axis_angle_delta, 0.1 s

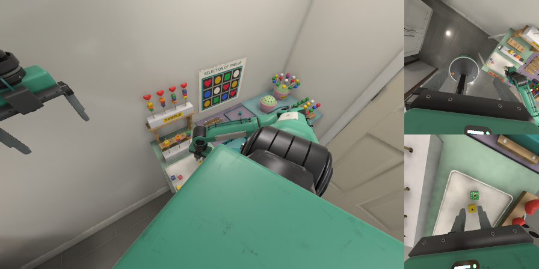R 378 -427 40, 0 0 -100, -98 -21 0, 29. L 498 -58 526, 0 0 -100, 0 -100 0, 110. Camera 101 -65 775, 39 -53 -75, -80 -59 0

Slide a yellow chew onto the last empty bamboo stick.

right position: -0.1 0.0 -1.3; rotation: -0.05 -0.02 1.00 1.0
left position: 0.0 0.0 0.0
